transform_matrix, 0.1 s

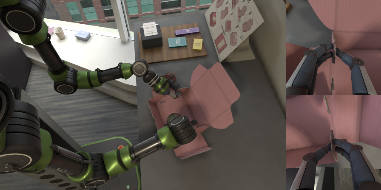R 473 -107 858, -2 0 -100, -1 -100 0, 0, tips 0 -7 144, 12 6 146, -12 8 145. L 558 112 859, 71 0 -70, -1 -100 -1, 0, tips 0 8 145, 12 -7 147, -12 -5 145. Base. Camera 358 -465 1789, 2 55 -84, 97 -22 -11
right matrix: 1.000 -0.012 -0.024 0.473 -0.012 -1.000 0.002 -0.107 -0.024 -0.002 -1.000 0.858; gripper: 0.000; thumb: 0.000 -0.007 0.144; index: 0.012 0.006 0.146; middle: -0.012 0.008 0.145
left matrix: 0.704 -0.013 0.710 0.558 -0.013 -1.000 -0.005 0.112 0.710 -0.006 -0.704 0.859; gripper: 0.000; thumb: 0.000 0.008 0.145; index: 0.012 -0.007 0.147; middle: -0.012 -0.005 0.145
base: 0.000 0.000 0.000

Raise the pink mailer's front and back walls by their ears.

right matrix: 0.999 -0.017 -0.029 0.482 -0.017 -1.000 0.005 -0.108 -0.029 -0.004 -1.000 0.839; thumb: 0.000 0.013 0.133; index: 0.012 -0.009 0.138; middle: -0.012 -0.010 0.138
left matrix: 0.658 -0.013 0.753 0.548 -0.012 -1.000 -0.006 0.112 0.753 -0.005 -0.658 0.842; thumb: 0.000 -0.013 0.132; index: 0.012 0.013 0.137; middle: -0.012 0.009 0.139
